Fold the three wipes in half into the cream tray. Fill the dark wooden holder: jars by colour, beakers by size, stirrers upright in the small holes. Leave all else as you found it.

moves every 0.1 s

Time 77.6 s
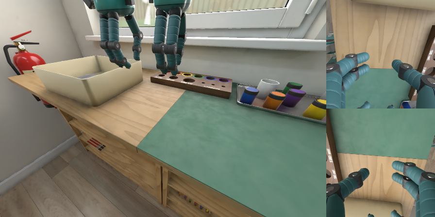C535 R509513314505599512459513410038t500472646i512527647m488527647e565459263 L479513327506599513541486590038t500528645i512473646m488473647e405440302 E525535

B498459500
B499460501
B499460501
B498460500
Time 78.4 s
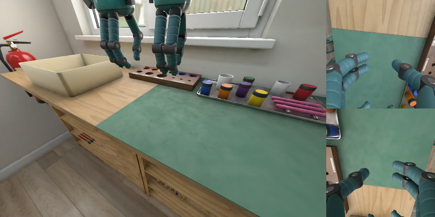C535 R506514318505599512459513410038t500472646i512527647m488527647e563461267 L476515331506599513541486590038t500528645i512473646m488473647e402441306 E525535

B498462500
B499462500
B499462501
B498463501
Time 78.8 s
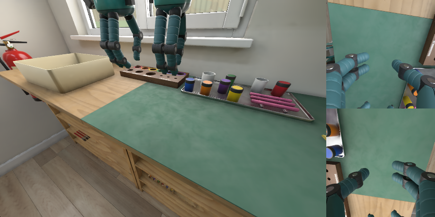C534 R508514314505599512461513409038t500472646i512527647m488527647e566460264 L478514327505599513540486591038t500528645i512473646m488473647e405441301 E525535

B498465500
B499466500
B499466500
B498467500
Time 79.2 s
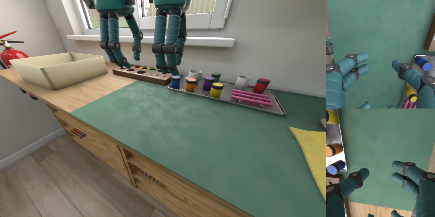C535 R506513311505599512458513410038t500472646i512527647m488527647e563459259 L477513324506599513542486590038t500528645i512473646m488473647e403440300 E525535

B498468500
B499470500
B499471500
B499472500
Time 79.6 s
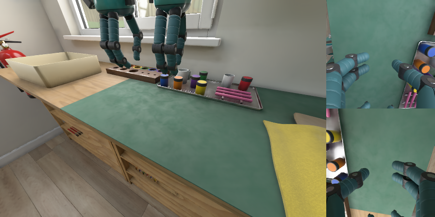C536 R508514316505599513459513410038t500472646i512527647m488527647e566461265 L478515330506599513541486590038t500528645i512473646m488473647e405441304 E525535

B499473501
B499475501
B499476500
B499478500
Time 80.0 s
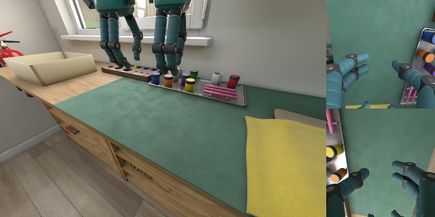C535 R506508314505599512460513409038t500472646i512527647m488527647e563455264 L476508327505599513540486590038t500528645i512473646m488473647e402435301 E525535

B499480500
B499481500
B499482500
B499484500
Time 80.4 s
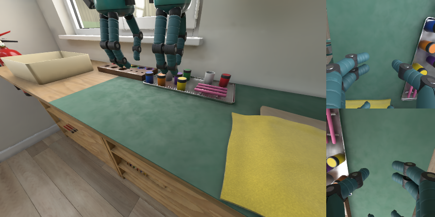C535 R508515315505599512460513410038t500472646i512527647m488527647e565462263 L478515328506599513541486590038t500528645i512473646m488473647e404442302 E525535

B499486500
B500488500
B500490500
B500491500
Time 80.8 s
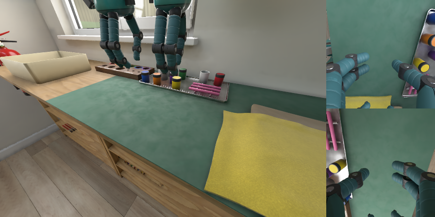C535 R507515316505599512459513410038t500472646i512527647m488527647e563461265 L477515330506599513542486590038t500528645i512473646m488473647e403442305 E525535

B499493500
B499495500
B500497500
hold
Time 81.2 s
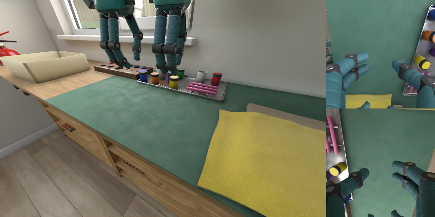C534 R506513318505599513460513409038t500472646i512527647m488527647e563459267 L477513331506599513541486590038t500528645i512473646m488473647e403440306 E525535

hold
hold
hold
hold
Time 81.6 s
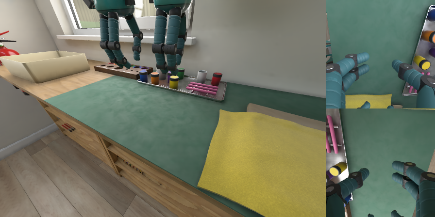C534 R506513318505599512460513409038t500472646i512527647m488527647e563459267 L477513331506599513541486590038t500528645i512473646m488473647e403440306 E525535

hold
hold
E486499
E459497
E429494
